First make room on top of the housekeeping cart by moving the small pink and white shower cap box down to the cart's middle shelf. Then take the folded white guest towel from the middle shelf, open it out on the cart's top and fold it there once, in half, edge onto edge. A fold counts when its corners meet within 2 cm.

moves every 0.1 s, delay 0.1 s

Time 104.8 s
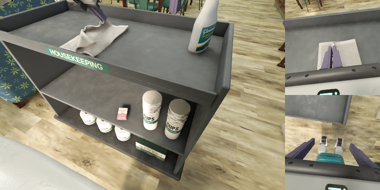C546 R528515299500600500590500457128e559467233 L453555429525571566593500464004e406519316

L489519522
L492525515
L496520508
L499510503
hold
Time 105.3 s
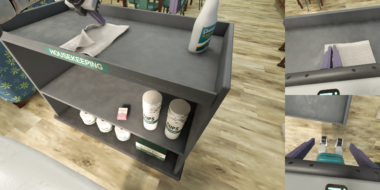C546 R528515299500600500590500457128e559467233 L449564438525571566593500464004e414523321

hold
L497497504
L495492509500500500513
L494494508
L493498505500500500530
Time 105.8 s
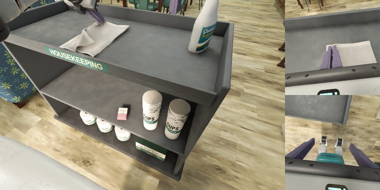C546 R528515299500600500590500457128e559467233 L448562440525571566593500464004e417523322

L491500504
L493497503
L496487501
L498476498
L499473487
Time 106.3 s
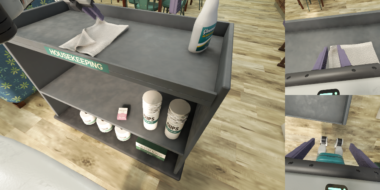C546 R528515299500600500590500457128e559467233 L444558441525571566593500464034e421523323

L499478474500501500508
L498486464500502500500e452490475
L499493458500502500500
L500496452500502500513
L499495448499502500500
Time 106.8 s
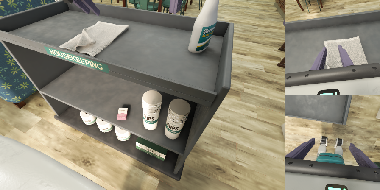C546 R528515299500600500590500457128e559467233 L444549424526570566593501462048e402517313

L499495446499503499505
L499495445499503499500
L499495445499503500507
L499494447499503500500
L499496455
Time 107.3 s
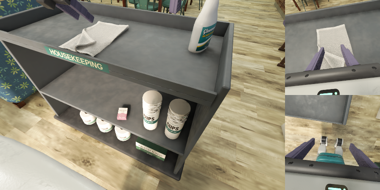C546 R528515299500600500590500457128e559467233 L443546394529570565591500458060e382525296

L499497467499502500500
L500499480
L500500492
hold
L500500500499500500500
